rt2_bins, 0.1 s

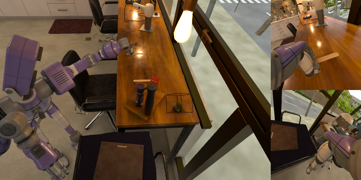R 540 -75 217, 0 0 -100, 100 0 0, 96, tips 15 -12 123, 21 106 124, 4 106 125, -13 107 122. L 139 822 26, 23 26 -94, 75 -67 0, 5, tips 18 -32 107, 18 -60 108, 6 -44 65, -10 -42 58. Camera 887 -27 891, -42 50 -76, 75 66 2

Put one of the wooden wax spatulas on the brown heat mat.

0 128 128 128 128 128 128 0 128 128 128 128 128 128 128 128 128 128 128 128 131 120 137 128 128 123 251 128 128 128 128 128 128 128 128 128 128 128 128
